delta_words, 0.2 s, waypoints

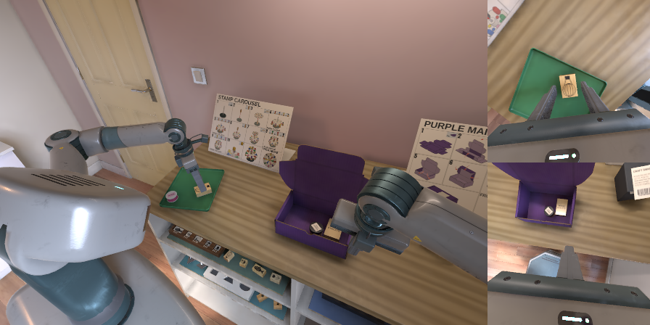R 201 558 351, 4 96 28, 87 10 -49, 0. L -244 699 770, 13 99 5, 36 0 -93, 62. Base. Camera 755, -6 62 78, 99 10 0

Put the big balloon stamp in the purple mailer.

R left 1 tipaway 0 L down 35 near 1 tipaway 0 close 3 B500500500
